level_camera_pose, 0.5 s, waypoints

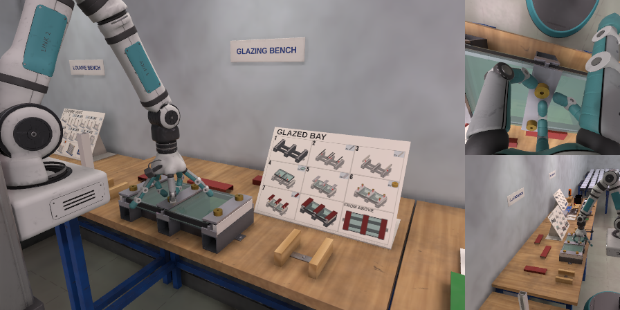R -193 412 903, 0 100 0, -28 0 96, 36, tips 0 -26 132, 110 -36 132, 16 21 132, -15 21 132, -112 -37 129. Base. Camera 512, -1 30 96, 100 2 0
R452603476500600500472500596036t500500500i500500500m500500500r500500500l500500500 B500500500

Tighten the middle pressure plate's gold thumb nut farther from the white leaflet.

R452604476500600500470500596036i503499497m501500500
